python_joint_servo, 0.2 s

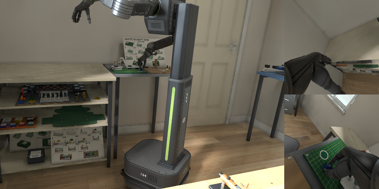R joints -4 61 -28 98 91 -44 -67, 362 -299 833, 0 1 -100, 40 91 1, 5, tips 13 27 105, 13 53 105, 5 37 63, -8 34 55, -18 33 51. L joints -61 74 80 131 80 -76 26, 380 402 1195, 0 0 -100, -100 0 0, 81, tips 13 10 103, 18 -89 104, 3 -90 105, -11 -90 102, -24 -88 86. Torso joints 845. Base. Camera -635 1472 1205, 46 -84 -29, -86 -50 6
right.servo_j([-0.078, 1.059, -0.483, 1.707, 1.589, -0.769, -1.162])
right.gripper.move(0.005)
right.move_thumb(0.013, 0.027, 0.105)
right.move_index(0.013, 0.053, 0.105)
right.move_middle(0.005, 0.037, 0.063)
right.move_ring(-0.008, 0.034, 0.055)
right.move_little(-0.018, 0.033, 0.051)
left.servo_j([-1.063, 1.299, 1.404, 2.285, 1.402, -1.321, 0.460])
left.gripper.move(0.081)
left.move_thumb(0.013, 0.010, 0.103)
left.move_index(0.018, -0.089, 0.104)
left.move_middle(0.003, -0.090, 0.105)
left.move_ring(-0.011, -0.090, 0.102)
left.move_little(-0.024, -0.088, 0.086)
torso.move(0.845)
base.move(0.000, 0.000, 0.000)

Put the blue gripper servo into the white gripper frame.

right.gripper.move(0.000)
right.move_thumb(0.012, 0.032, 0.105)
right.move_index(0.013, 0.048, 0.105)
right.move_middle(0.006, 0.037, 0.062)
right.move_little(-0.018, 0.034, 0.050)
